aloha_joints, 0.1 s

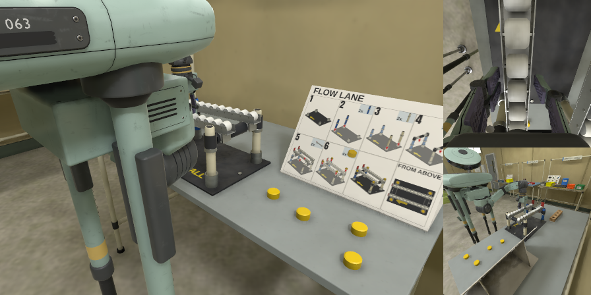R joints -106 104 68 117 -116 -102 -105, 506 260 169, 0 -6 -100, 100 -3 0, 54. Torso joints 602. Base. Camera -71 -458 485, 65 63 -42, 69 -72 -2
[-1.845, 1.816, 1.180, 2.037, -2.033, -1.779, -1.838, 0.45, 0.602, 0.000, 0.000, 0.000]

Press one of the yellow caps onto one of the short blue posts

[-1.843, 1.823, 1.170, 2.028, -2.042, -1.787, -1.837, 0.45, 0.602, 0.000, 0.000, 0.000]
